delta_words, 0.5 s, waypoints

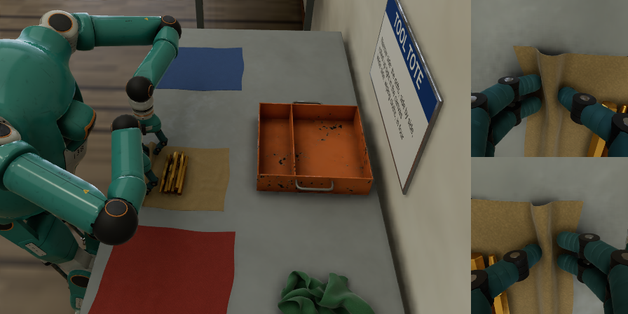R -273 1006 857, 0 100 -1, -100 0 4, 13, tips 0 -16 145, 12 15 146, -12 14 146. L -264 1006 1018, 0 100 -1, 100 0 -5, 15, tips 0 16 145, 12 -16 146, -12 -15 146. Base. Camera 1022, 0 71 70, 100 0 0

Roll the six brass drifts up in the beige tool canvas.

R right 2 down 2 tipaway 0 close 13t500511497i500491498m500490498 L right 2 down 2 tipaway 0 close 15t500488496i500510498m500512497
